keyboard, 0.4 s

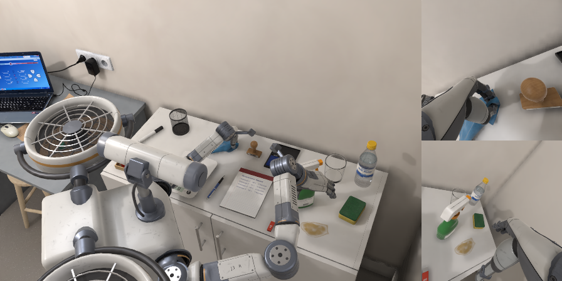R 214 1070 807, 0 100 0, 96 0 29, 96, tips 15 -12 123, 21 106 124, 4 106 125, -13 107 122, -28 104 102. L -27 1289 1264, -1 100 2, -10 2 -99, 0, tips 16 -43 121, 23 -56 124, 6 -56 123, -10 -42 57, -21 -41 52. Camera 1303, -7 70 71, 100 10 0

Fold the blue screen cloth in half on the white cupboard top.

L> s2 thumb 2 -16 -9 index -1 10 -5 middle 0 9 -4 ring 0 0 -1 little 0 -1 -1
